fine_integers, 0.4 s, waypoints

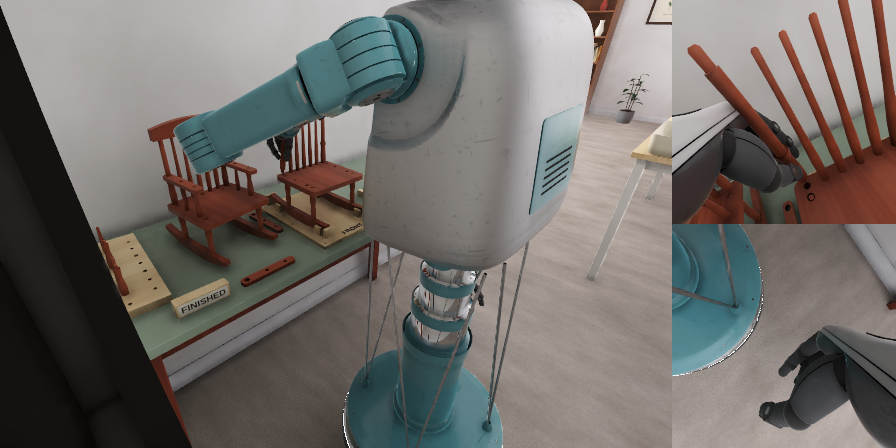R 36 -299 458, -66 -6 -75, 74 7 -67, 24, tips 15 19 124, 16 74 126, 6 43 74. L 535 63 922, 23 -26 -94, -97 -9 -21, 8, tips 16 -35 124, 24 -57 126, 6 -58 125. Base. Camera -308 646 1260, 63 -60 -49, -69 -73 0
3570,-29902,45777,-17264,-18854,7196,2438,1520,1941,12418,1555,7410,12568,630,4347,7445,53543,6254,92163,22355,-20914,5409,751,1583,-3538,12444,2383,-5731,12557,605,-5846,12532,0,0,0

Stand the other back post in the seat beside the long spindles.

3540,-29881,45744,-17261,-18856,7193,2454,1487,1873,12438,1523,7471,12519,627,4351,7410,52885,6338,91422,22391,-20950,5399,0,1675,-5007,11959,2227,-5013,12343,581,-4947,12134,12,-3,-1
